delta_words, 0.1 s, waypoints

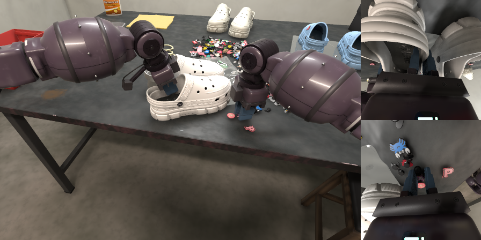R 186 384 448, 1 100 0, 20 -1 -98, 20. L -30 341 515, 29 92 25, -30 -16 94, 12. Camera 403, 0 68 73, 100 0 0

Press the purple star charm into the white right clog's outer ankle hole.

R left 5 up 21 near 8 tipaway 4 ccw 4 tipright 2 close 19 L left 1 down 2 ccw 1 close 12
